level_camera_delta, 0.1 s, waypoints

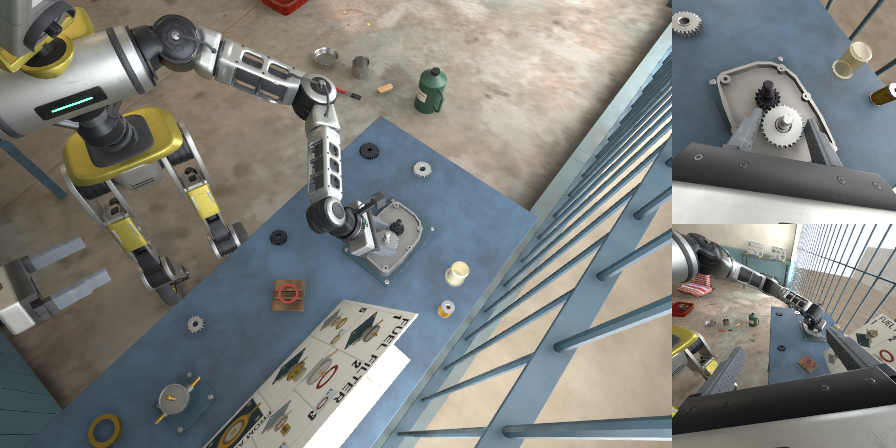R -380 590 241, 72 24 65, 69 -38 -61, 110. L 122 860 408, 66 74 12, 18 0 -98, 59. Base. Camera 905, 1 89 46, 100 -1 0

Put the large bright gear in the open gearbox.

R500500500 L500502500500501500510 B500500500
